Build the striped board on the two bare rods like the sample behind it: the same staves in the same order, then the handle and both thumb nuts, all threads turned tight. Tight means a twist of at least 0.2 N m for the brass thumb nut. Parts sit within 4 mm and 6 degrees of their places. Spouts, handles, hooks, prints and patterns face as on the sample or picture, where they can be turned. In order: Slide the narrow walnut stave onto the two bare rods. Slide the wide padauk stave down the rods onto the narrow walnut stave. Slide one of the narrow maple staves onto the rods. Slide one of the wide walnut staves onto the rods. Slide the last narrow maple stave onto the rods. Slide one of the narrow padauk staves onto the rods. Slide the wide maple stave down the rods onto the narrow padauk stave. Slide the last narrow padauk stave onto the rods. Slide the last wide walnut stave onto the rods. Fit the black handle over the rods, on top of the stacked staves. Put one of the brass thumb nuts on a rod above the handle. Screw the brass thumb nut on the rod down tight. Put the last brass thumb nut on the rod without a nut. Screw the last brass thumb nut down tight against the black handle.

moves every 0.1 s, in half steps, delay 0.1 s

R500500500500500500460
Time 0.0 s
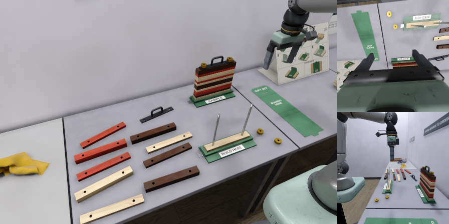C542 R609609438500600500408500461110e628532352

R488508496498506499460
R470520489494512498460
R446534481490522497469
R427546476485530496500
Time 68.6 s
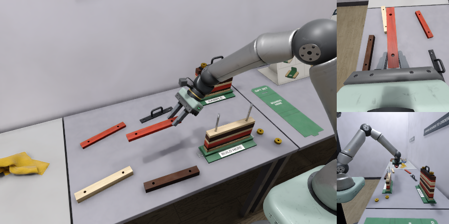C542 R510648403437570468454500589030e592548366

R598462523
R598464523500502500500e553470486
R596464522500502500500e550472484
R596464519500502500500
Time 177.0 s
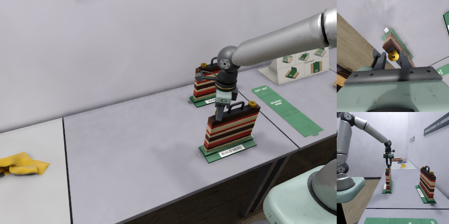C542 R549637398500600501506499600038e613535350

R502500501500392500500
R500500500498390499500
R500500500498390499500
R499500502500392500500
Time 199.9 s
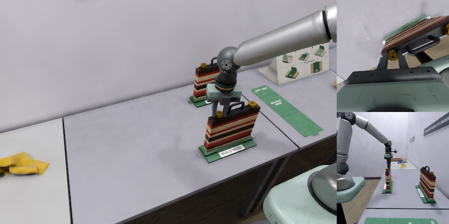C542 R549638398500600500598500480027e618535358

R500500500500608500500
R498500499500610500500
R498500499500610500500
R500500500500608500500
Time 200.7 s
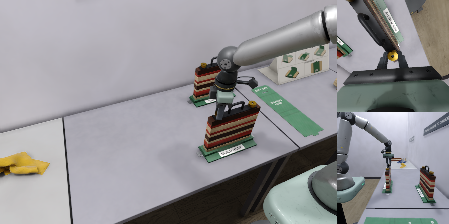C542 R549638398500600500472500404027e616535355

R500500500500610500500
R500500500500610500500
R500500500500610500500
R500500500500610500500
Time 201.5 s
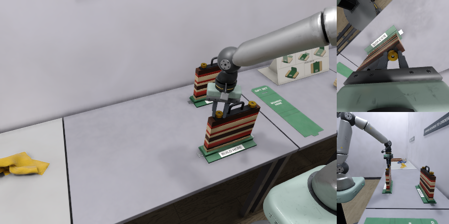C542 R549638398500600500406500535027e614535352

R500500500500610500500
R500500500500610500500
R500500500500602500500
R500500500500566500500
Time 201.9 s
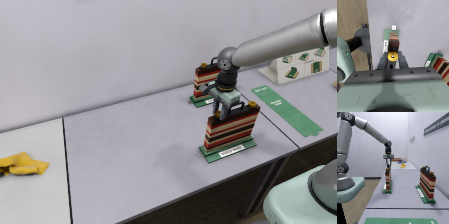C542 R549638398500600500461500592030e613535351

hold
R500500500500506500500
hold
hold
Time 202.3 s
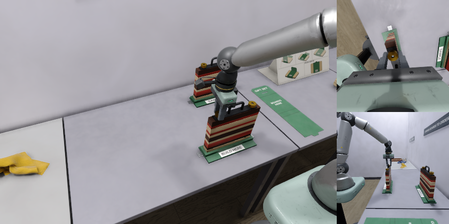C542 R549638398500600500480500598029e612535351

R500500500500546500500
R500500500500582500500
R500500500500560500500
hold
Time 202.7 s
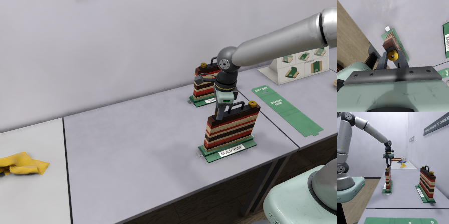C542 R549638398500600500516500599028e612535350

R500500500500504500500
hold
R500500500500508500500
R501500498500534500500
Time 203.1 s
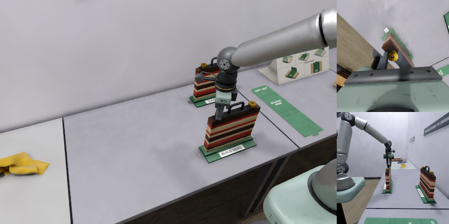C542 R549638398500600500519500598027e612535350

R501500498500560500500
R500500500500546500500
R500500500500520500500
hold
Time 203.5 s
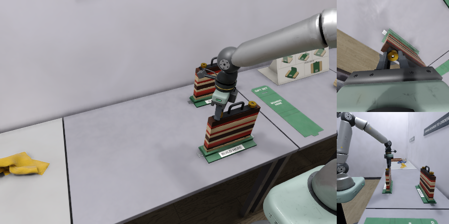C542 R549638398500600500547500588029e612535350

hold
R500500500500502500511
hold
hold
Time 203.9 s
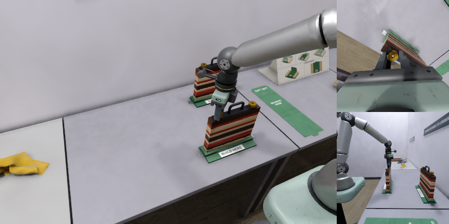C542 R549638398500600500547500588040e612535350

hold
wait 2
R501476498500500500540
R501448496500500500540
R506420487500500500540
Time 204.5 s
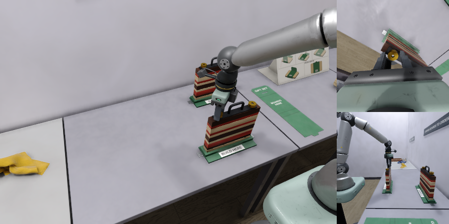C542 R550635398500600500548500588061e614534348

R508412481500498500514
R508434481
R506466487498500499500e514498483
R503482490e503500484
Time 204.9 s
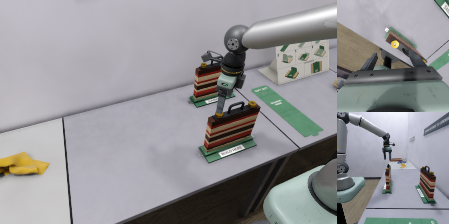C542 R551619394500600500547500588090e622532344

R503484487e504498485
R505482491e507498485
R505482491e507498488
R504484488e509498489
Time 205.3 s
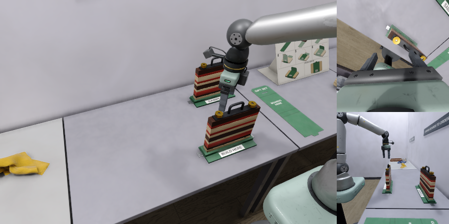C542 R552615392500600500547500588090e623532341

R504484488e507498488
R503482490e507498485
R504482488e507498485
R506484487e509498486
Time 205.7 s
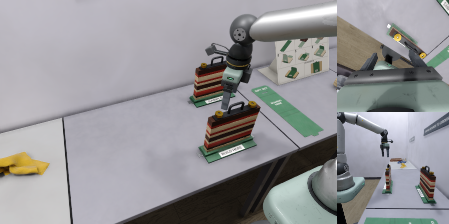C542 R553612390500600500547500588090e624532339

R506486487e507498485
R506488487e505500484
R503492490e504500488
hold
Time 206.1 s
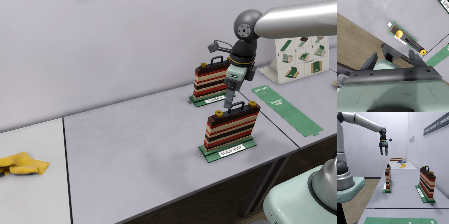C542 R554609386500600500547500588090e626531335

hold
hold
hold
hold
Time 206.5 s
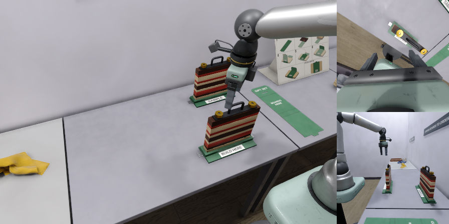C542 R554608386500600500547500588090e626531335

hold
hold
hold
hold
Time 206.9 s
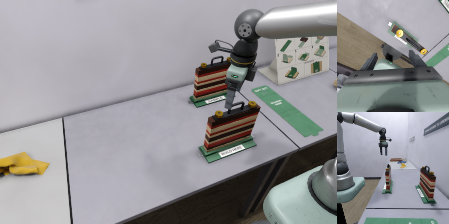C542 R554608386500600500547500588090e626531335

hold
hold
hold
hold
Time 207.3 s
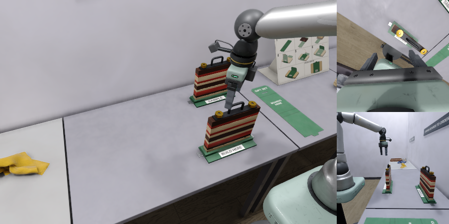C542 R554608386500600500547500588090e626531335

done
